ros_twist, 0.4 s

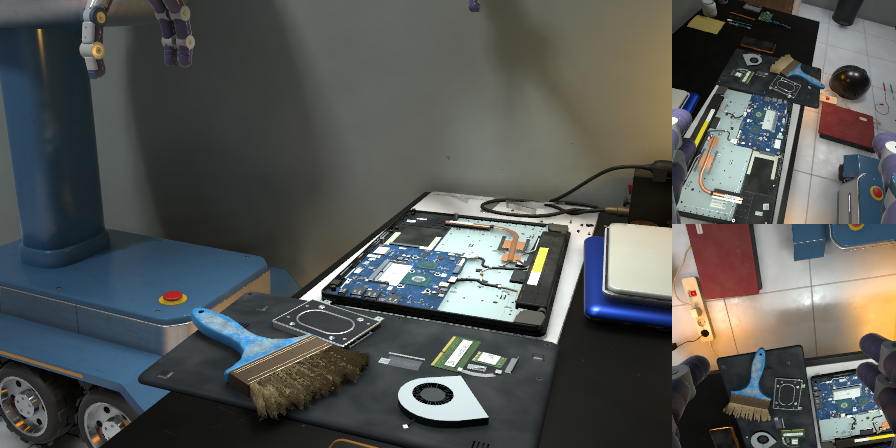R 395 -321 292, -1 2 -100, 9 100 2, 109, tips 0 -64 146, 12 62 147, -12 62 147. L 613 52 365, 9 -82 -57, -98 -18 11, 126, tips 0 75 145, 12 -74 147, -12 -74 147. Camera 936 -958 349, -40 86 -31, 91 42 -1

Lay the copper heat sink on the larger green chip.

right_twist: {linear: {x: 0.169, y: 0.147, z: 0.019}, angular: {x: 0.32, y: 0.17, z: -1.11}}
right_gripper: {position: 0.084}
right_thumb: {thumb_x: 0.000, thumb_y: 0.022, thumb_z: 0.000}
right_index: {index_x: 0.000, index_y: -0.040, index_z: -0.002}
right_middle: {middle_x: 0.000, middle_y: -0.042, middle_z: -0.003}
left_twist: {linear: {x: 0.000, y: 0.000, z: 0.000}, angular: {x: 0.00, y: 0.00, z: 0.00}}
left_gripper: {position: 0.126}
left_thumb: {thumb_x: 0.000, thumb_y: 0.000, thumb_z: 0.000}
left_index: {index_x: 0.000, index_y: 0.000, index_z: 0.000}
left_middle: {middle_x: 0.000, middle_y: 0.000, middle_z: 0.000}
